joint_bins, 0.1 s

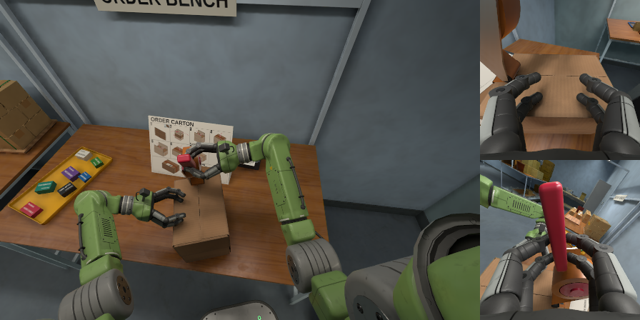R joints -2 -13 62 62 111 -105 29, 512 65 413, 8 98 -19, 91 0 42, 15, tips 18 -17 146, 18 14 146, -18 16 146, -18 -15 146. L joints 22 -13 70 27 113 -137 36, 471 131 235, 0 -91 -41, -100 0 0, 60, tips 18 38 146, 18 -38 146, -18 -38 147, -18 37 147. Torso joints 809. Base. Camera 107 -13 891, 63 -12 -77, -18 -98 0

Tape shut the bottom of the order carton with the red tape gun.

128 118 129 138 128 128 130 1 128 128 128 128 128 128 128 128 128 128 128 128 128 128 128 126 127 129 125 122 128 128 128 128 128 128 128 128 128 128 128 128 128 128 128 128
